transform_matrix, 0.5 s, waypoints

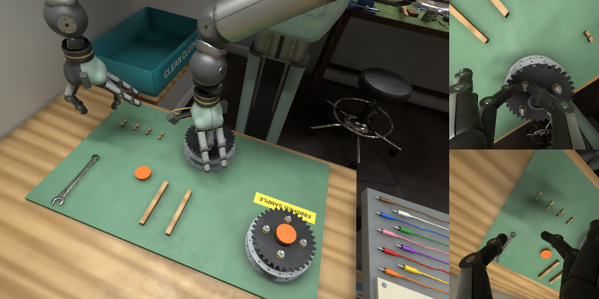R 465 -391 145, -1 0 -100, -64 77 0, 58, tips 0 -39 145, 23 103 129, 0 37 146, -23 101 131. L 429 -96 102, 0 0 -100, -75 -66 -1, 6, tips 0 14 144, 23 -89 140, 0 -10 145, -23 -89 140. Base. Camera 869 65 626, -64 -15 -76, -34 94 10
right matrix: -0.767 -0.642 -0.005 0.465 -0.642 0.767 0.002 -0.391 0.003 0.005 -1.000 0.145; gripper: 0.058; thumb: 0.000 -0.039 0.145; index: 0.023 0.103 0.129; middle: 0.000 0.037 0.146; ring: -0.023 0.101 0.131
left matrix: 0.662 -0.750 0.002 0.429 -0.750 -0.662 0.005 -0.096 -0.002 -0.005 -1.000 0.102; gripper: 0.006; thumb: 0.000 0.014 0.144; index: 0.023 -0.089 0.140; middle: 0.000 -0.010 0.145; ring: -0.023 -0.089 0.140
base: 0.000 0.000 0.000

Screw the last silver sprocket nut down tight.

right matrix: -0.767 -0.642 -0.006 0.466 -0.642 0.767 0.001 -0.391 0.004 0.004 -1.000 0.145; thumb: 0.000 -0.038 0.145; ring: -0.023 0.103 0.129
left matrix: 0.733 -0.681 0.000 0.429 -0.681 -0.733 0.006 -0.096 -0.005 -0.005 -1.000 0.104; gripper: 0.009; thumb: 0.000 0.015 0.144; index: 0.023 -0.090 0.140; middle: 0.000 -0.011 0.145; ring: -0.023 -0.090 0.140
